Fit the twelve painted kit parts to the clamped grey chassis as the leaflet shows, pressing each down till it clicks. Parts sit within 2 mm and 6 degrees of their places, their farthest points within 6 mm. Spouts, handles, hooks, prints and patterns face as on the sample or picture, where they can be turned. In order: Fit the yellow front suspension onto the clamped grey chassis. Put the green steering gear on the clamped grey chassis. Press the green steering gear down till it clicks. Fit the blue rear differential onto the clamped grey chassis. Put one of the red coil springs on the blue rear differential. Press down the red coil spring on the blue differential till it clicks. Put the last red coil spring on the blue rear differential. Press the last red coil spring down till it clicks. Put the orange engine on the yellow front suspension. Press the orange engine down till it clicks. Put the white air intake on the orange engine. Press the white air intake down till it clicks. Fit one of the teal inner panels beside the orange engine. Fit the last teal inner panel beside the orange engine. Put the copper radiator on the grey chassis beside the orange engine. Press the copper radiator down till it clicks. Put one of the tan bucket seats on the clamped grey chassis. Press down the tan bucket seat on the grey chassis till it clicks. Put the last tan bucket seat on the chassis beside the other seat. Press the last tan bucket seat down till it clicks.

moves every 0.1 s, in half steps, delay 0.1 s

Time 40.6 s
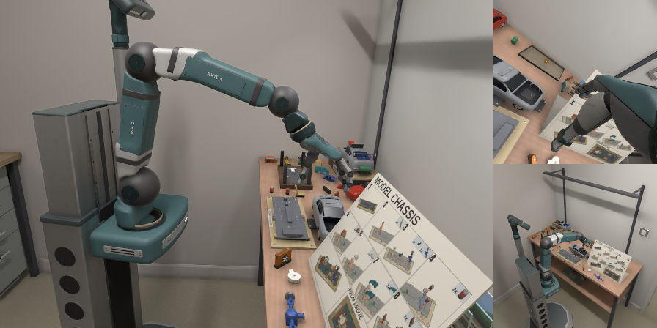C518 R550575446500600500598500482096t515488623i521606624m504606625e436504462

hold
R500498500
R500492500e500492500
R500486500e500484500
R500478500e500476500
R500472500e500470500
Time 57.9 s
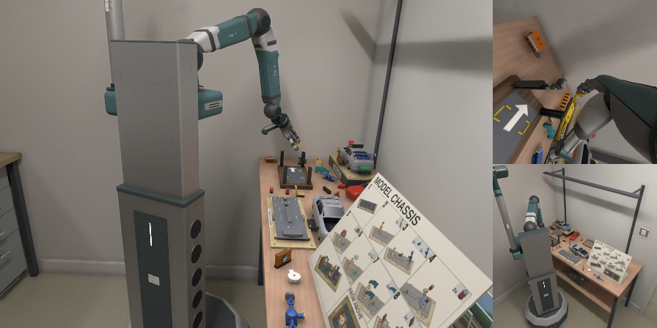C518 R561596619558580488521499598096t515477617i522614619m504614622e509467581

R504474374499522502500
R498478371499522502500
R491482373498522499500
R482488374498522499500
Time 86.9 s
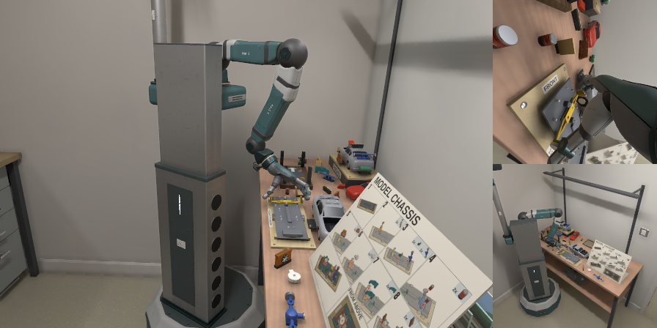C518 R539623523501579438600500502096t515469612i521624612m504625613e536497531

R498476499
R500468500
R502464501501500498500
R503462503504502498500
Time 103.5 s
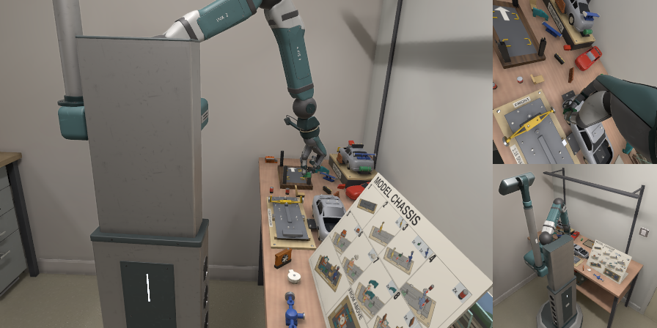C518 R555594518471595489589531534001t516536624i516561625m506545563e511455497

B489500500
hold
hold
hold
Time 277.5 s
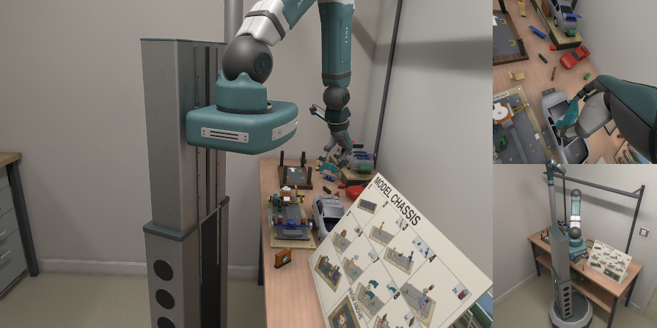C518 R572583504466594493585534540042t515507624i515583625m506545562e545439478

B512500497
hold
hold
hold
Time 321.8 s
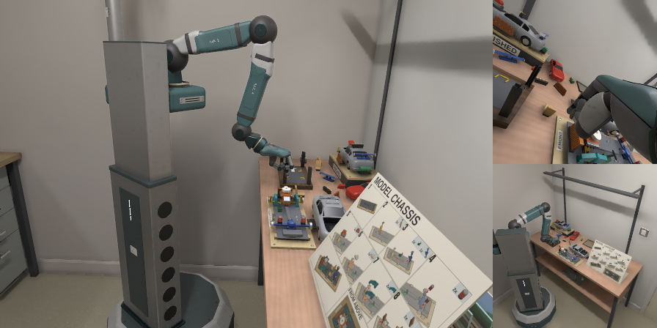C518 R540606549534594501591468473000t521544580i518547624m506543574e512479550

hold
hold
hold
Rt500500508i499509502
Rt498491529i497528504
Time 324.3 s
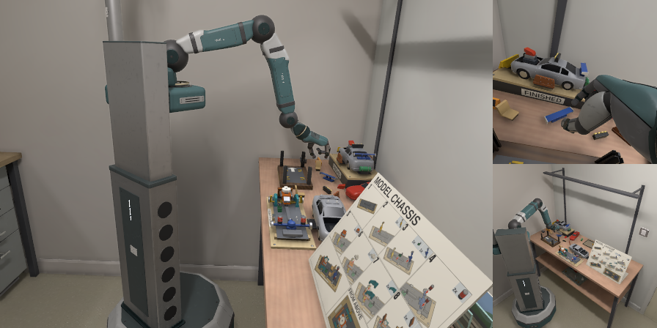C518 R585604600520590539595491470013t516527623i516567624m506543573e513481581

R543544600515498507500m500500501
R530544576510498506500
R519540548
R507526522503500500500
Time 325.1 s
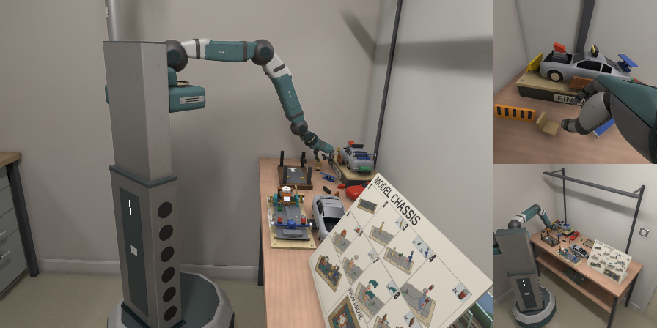C518 R594615621514587547596500471022t515521624i516573625m506544574e513496589

hold
R500500500
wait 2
R497500519500496500500
R494500540500494500500
R490506555500492500500
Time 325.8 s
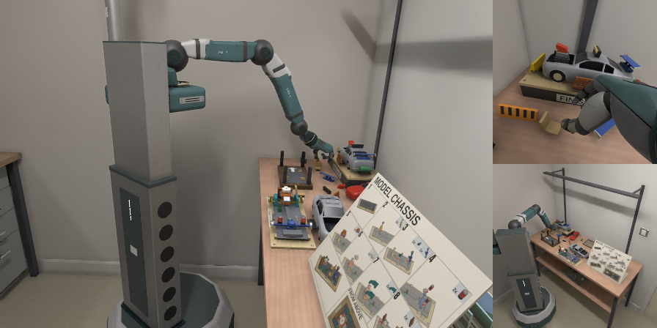C518 R593615624514587548596500473022t515521624i516573625m506544574e513496589

R488514556500490500500
R492526543500492500500
R495538527500496500500
R497540513
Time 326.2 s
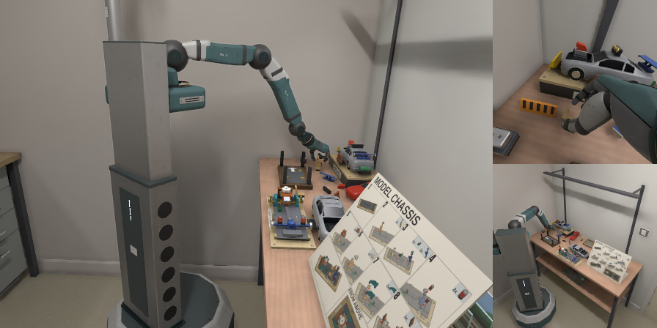C518 R591620634511587548598500478022t515521624i516573625m506544574e511503595

R497534503
R498518499
hold
hold
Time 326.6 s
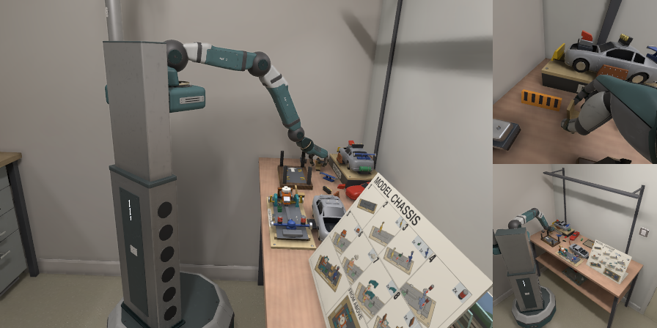C518 R591625635511587548598500479022t515521624i516573625m506544574e511507595

Rt500505500i500496500
hold
R500500500
Rt500504500i500496500
hold
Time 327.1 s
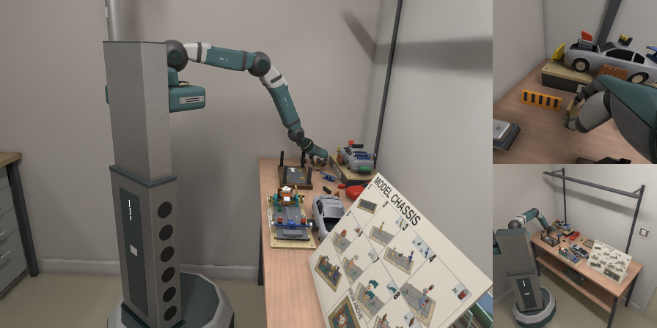C518 R591625635511587548598500479014t515527624i516569625m506543574e511507595

Rt500503500i500496500
Rt500503500i500496500
Ri500497499
Rt501509497i501491497m500500498
Rt501516495i502485495m500500497
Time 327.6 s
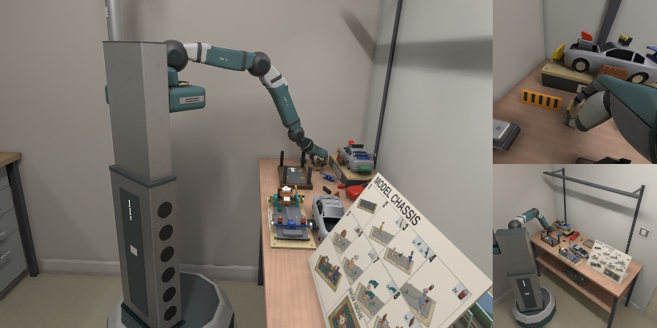C518 R591625635511587548598500479011t515528624i516566625m506543574e511507595

Rt501517494i502484495m500500497
Rm500500497
Rm500500497
Ri502484495m500500497
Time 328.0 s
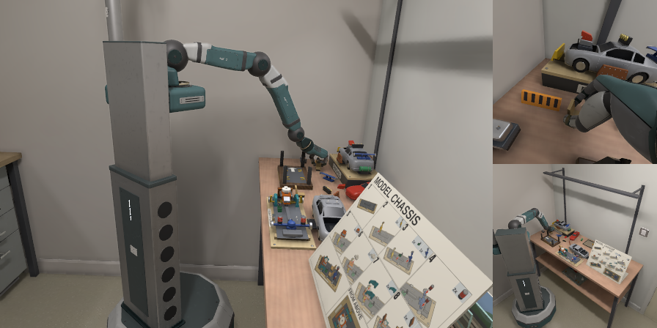C518 R591625635511587548598500479009t515530623i516565625m506544569e511507595

Rm500500497
R500498500
R500484500m500500497
R501466498
R499444492497500500500m500500497
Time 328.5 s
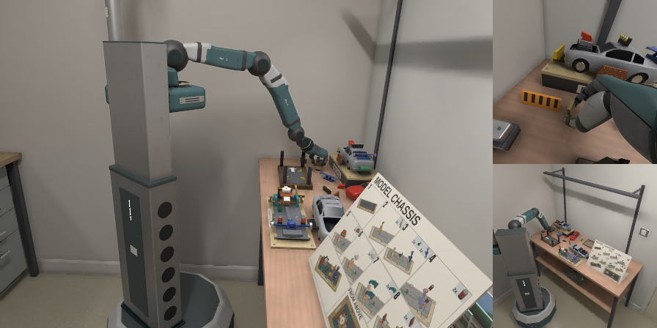C518 R591623635511587548598500479009t515530623i515565625m506544566e511504595

R497430476493498502500
R490434441485494505500
R482446408477492509500m500501499
R475454391471490512500
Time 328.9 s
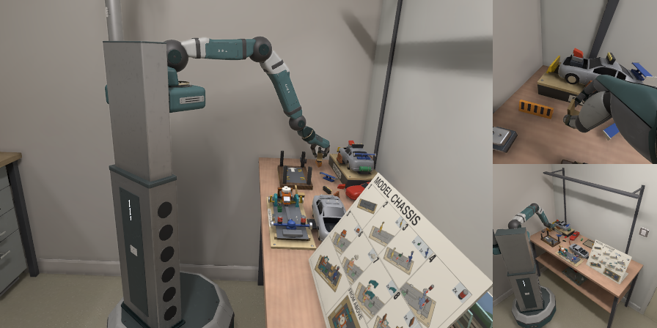C518 R589609625508591541598500481009t515530623i515565625m506544563e511487590

R471456387470488514500
R465458388471486515500
R461460389473484516500
R455464390474484517500
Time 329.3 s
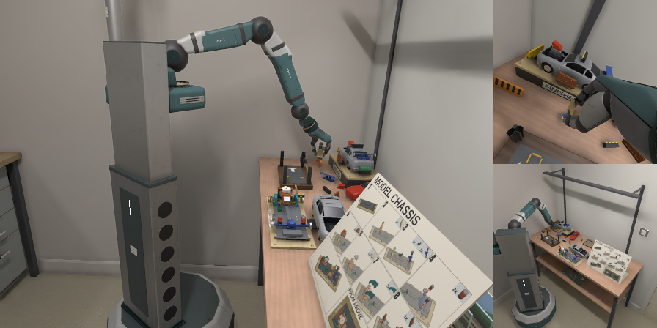C518 R582600601496597522599506489010t515530623i515565625m506545563e510471579

R451468389475482520500
R444474391476480522500
R438480394478478523500
R432484396480478523500
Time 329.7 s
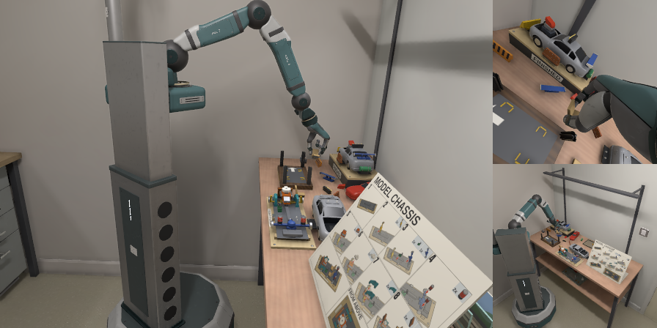C518 R571594578481598503598519501010t515530623i515565625m506545563e506461568

R426486399482476524500
R421488402485474527500
R415494408488472526500
R410504414491472526500
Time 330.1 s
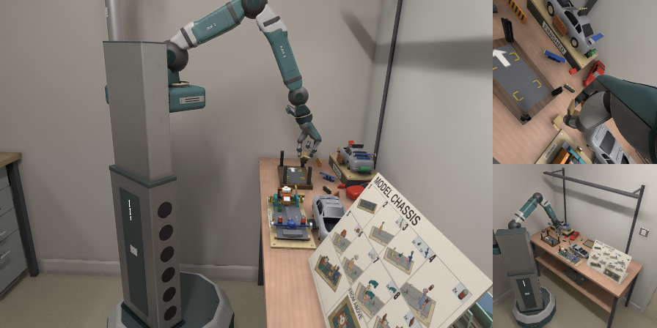C518 R554591557466593487592536514010t515530623i515565625m506545563e502454558

R403510419494470529500
R400514426496470529500
R403514438499470526500
R417512452503474521500
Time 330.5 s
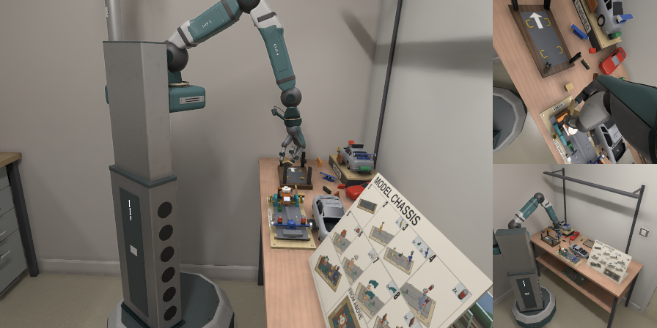C518 R536592542454585475581552529010t515530623i515565625m506545563e500453551

R438510468503482515500
R466506484502490510500
hold
hold
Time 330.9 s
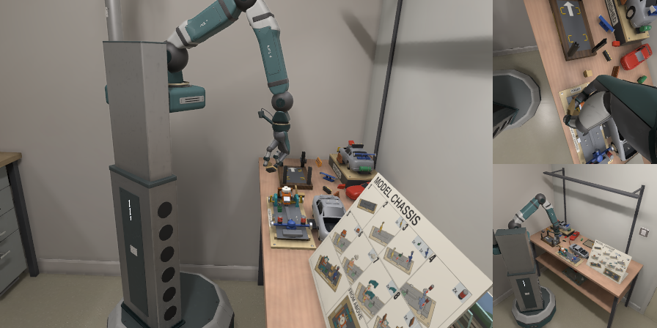C518 R522594534449580469569560540010t515530623i515565625m506545563e499453545

hold
B500500502
B500500508
B500500518
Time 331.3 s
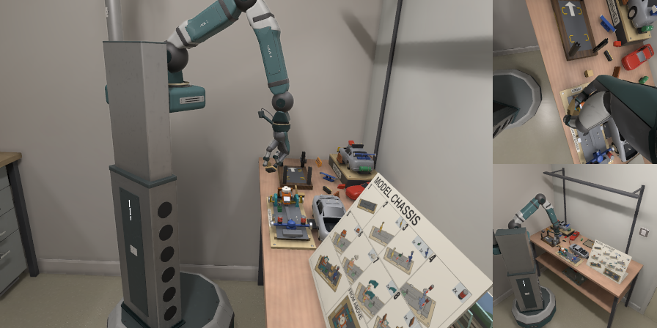C518 R522594534448580469569560541010t515530623i515565625m506545563e499453545

B500500529
B500500538
B500500546
R500500503 B499500553
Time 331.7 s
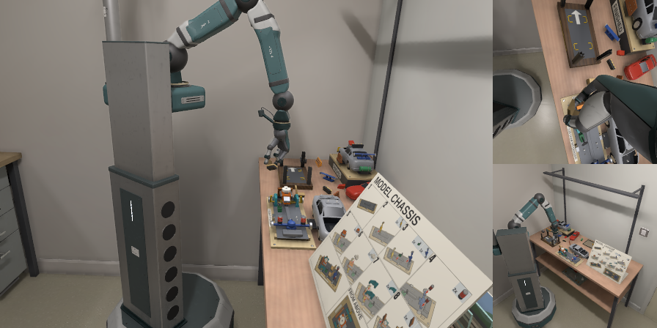C518 R523594542451580465565560546010t515530623i515565625m506545563e499453551

B499500560
B499500567
B500500573
B500500576
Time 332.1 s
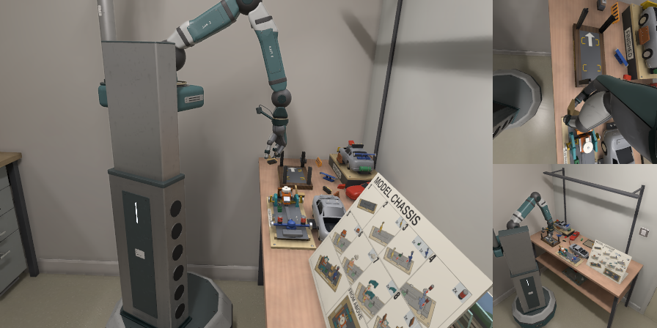C518 R524594560458580457556560557010t515530623i515565625m506545563e498453565

B499500578
B499500580
B499500583
B499500582
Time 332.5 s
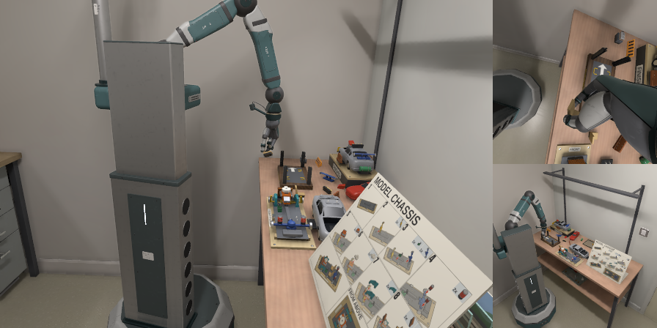C518 R518594587470580448539560570010t515530623i515565625m506545563e492453587

B498500580
B499501578
B499501575
B499501569
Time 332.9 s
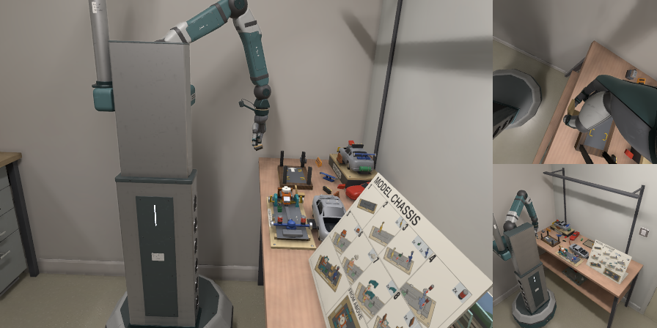C518 R509594607482580443524560576010t515530623i515565625m506545563e485453599

B499501563
B499501557
B499501549
B499501542
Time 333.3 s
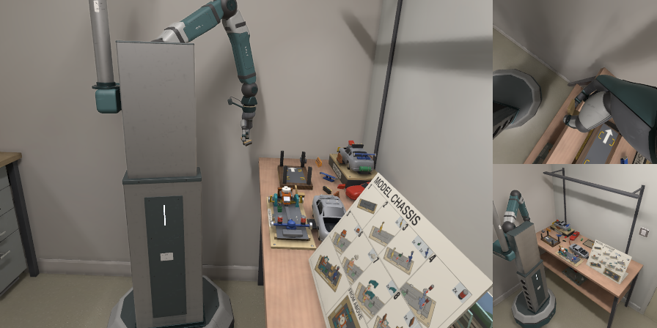C518 R496594624495580440507560580010t515530623i515565625m506545563e473453612

B499501533
R501500498 B499501523
B499501514
R501500498
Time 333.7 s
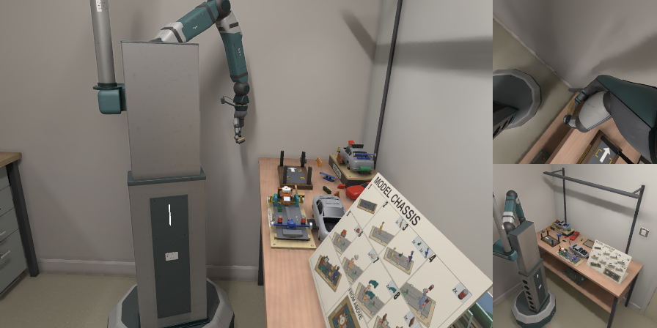C518 R489594630500580440500560580010t515530623i515565625m506545563e468453616

B494501499
Rt501515496 B486501495
B477501496
B470501499
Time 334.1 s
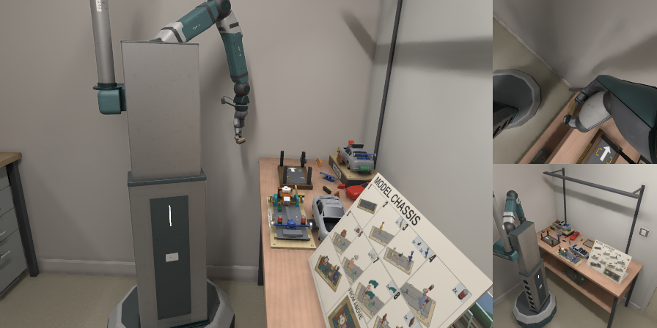C518 R492594625499580440502560580010t515530624i515565625m506545563e472453609

B462500500
B454500499
B448500495
B443500492
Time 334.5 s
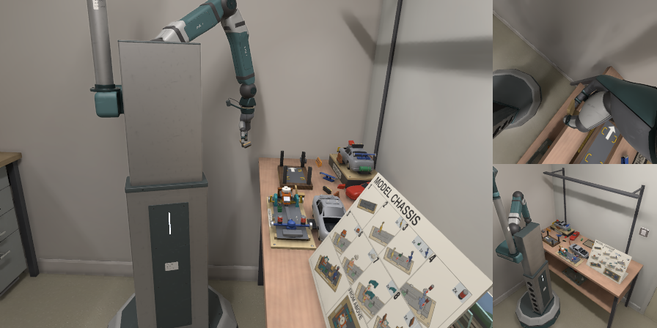C518 R500594606497580440505560580010t515530624i515565625m506545563e479453589

B438499490
B434499488
B432499484
B430499482
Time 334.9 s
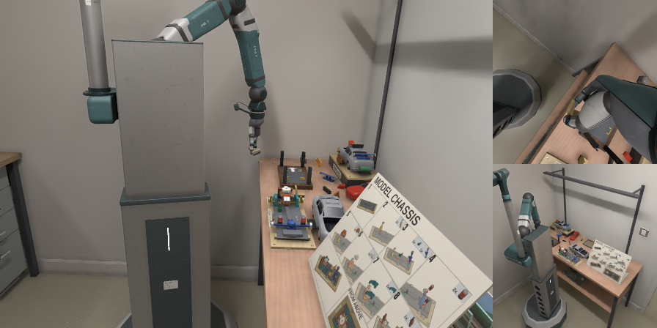C518 R508594580494580440508560580010t515530624i515565625m506545563e486453567

B429500480
B429500479
B430500479
B433500480
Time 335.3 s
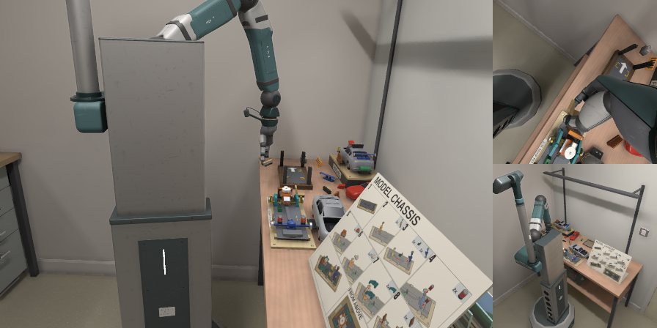C518 R519594541490580441513560579010t515530624i515565625m506545563e497453526

R500500500 B437500479
B442500481
B447500482
B453500484
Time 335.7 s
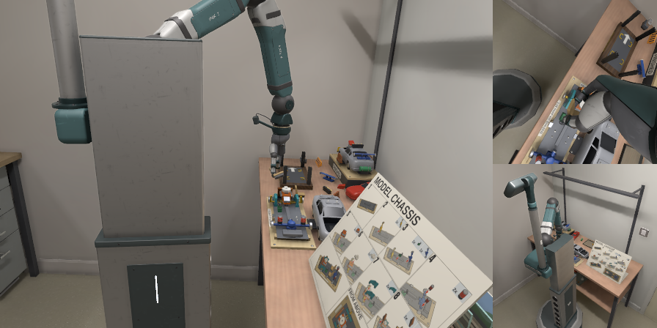C518 R526594514487580441517560578010t515530624i515565625m506545563e502453504

B460500486
B468499488
B476499491
B485499493
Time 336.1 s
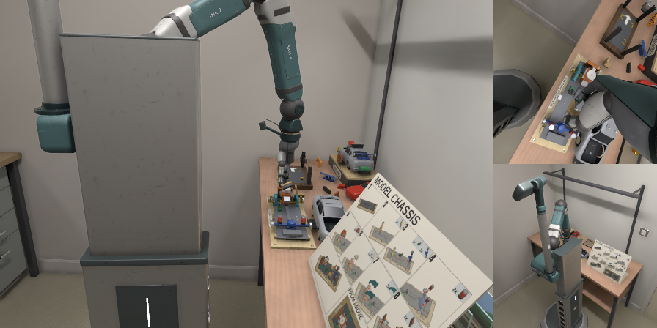C518 R529594493485580442520560578010t515530624i515565625m506545563e505453484

B493499495
hold
hold
hold
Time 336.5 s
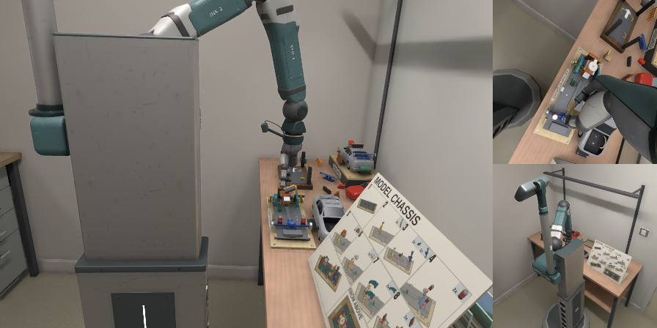C518 R531594488484580442521560577010t515530624i515565625m506545563e506453479

hold
R500504500498488506500 B500500500
R500508503495474512500
R499514504494458516500
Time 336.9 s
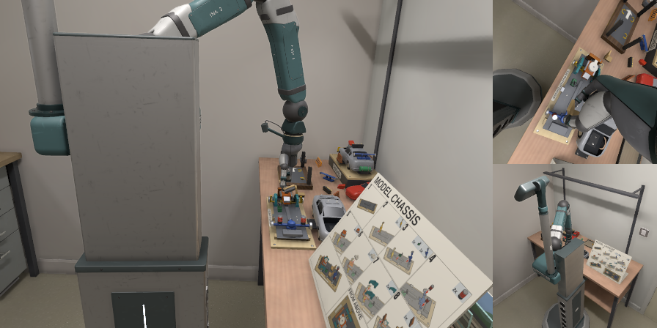C518 R531595488486579440515562577010t515530624i515565625m506545563e507455480

R499516502493448520500
R497518500493442526500
R499518502496442529500
R499518502498442530500
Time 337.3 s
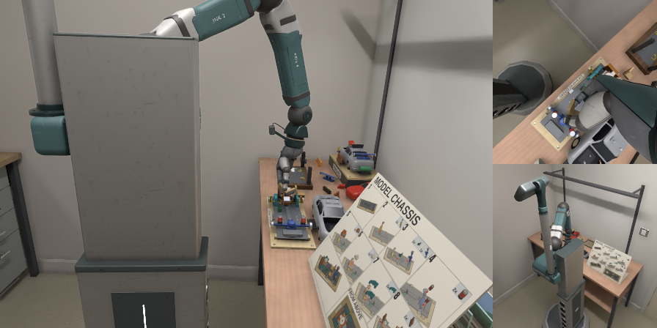C518 R531598488496575434480564574010t515530624i515565625m506545563e509460483

R499518502499442531500
R499520502502444534500
R498520499505446534500
R498518499508446536500
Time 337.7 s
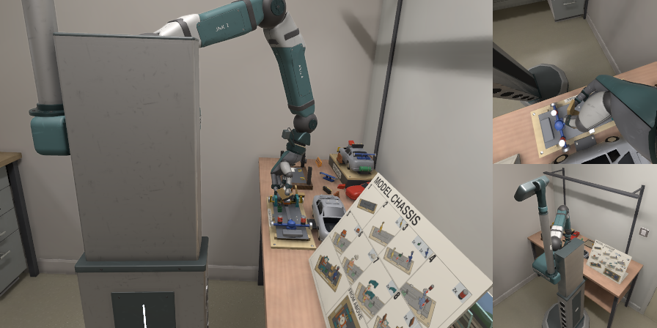C518 R531602488507575434437555556010t515530624i515565625m506545563e512470487

R500518500510448538500
R501518498511450539500
R501518498514452542500
R501518498516454543500
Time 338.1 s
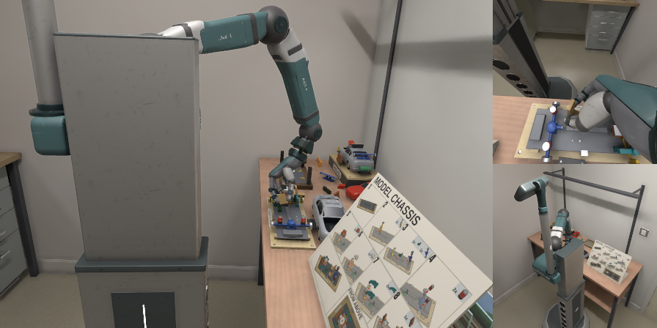C518 R531606488509583445406526524010t515530624i515565625m506545563e516483489

R503522500516460540500
R502536501512474526500
R499548502507488514500
R497534500
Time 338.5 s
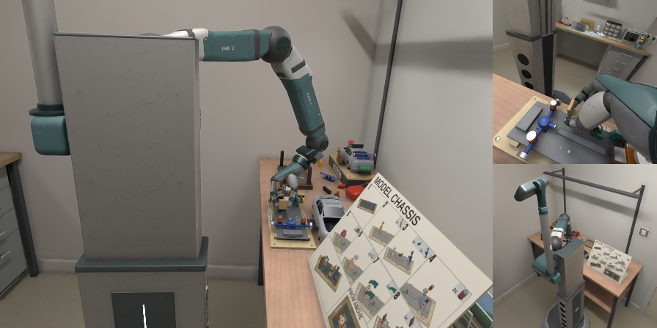C518 R531613488500589455400500501010t515530624i515565625m506545563e518496490

R499512502
R499500502501500498500
hold
Rt501516495
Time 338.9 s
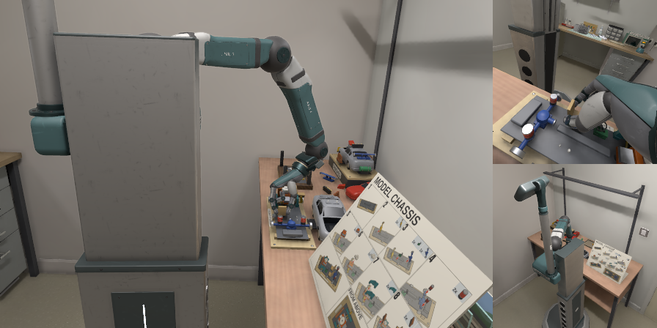C518 R531616488500589455400500500010t515530624i515565625m506545563e518497490

hold
hold
R503504500
R504508498498502499500
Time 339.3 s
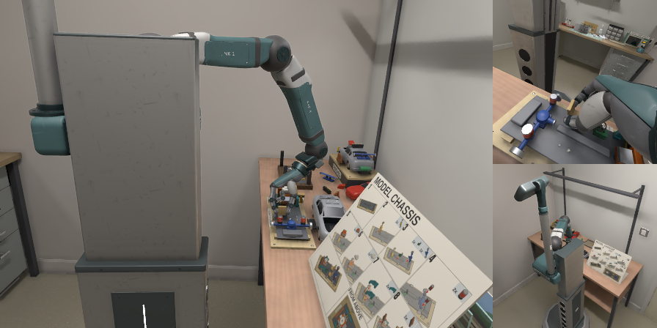C518 R531616488500589455400500500010t514530624i515565625m506545563e518497490

hold
hold
R500504500500500500500
R500506500
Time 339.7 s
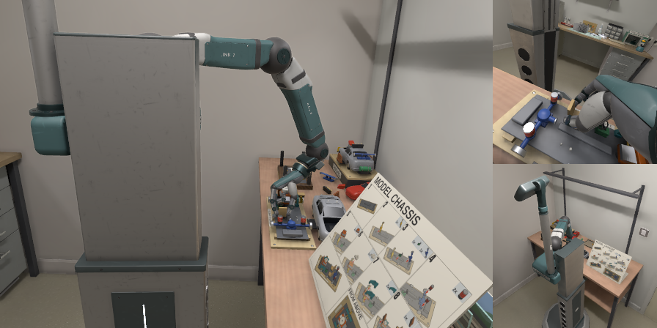C518 R532617488500589455400500501010t514530624i515565625m506545563e518498490

R500508500
R500508500
hold
hold
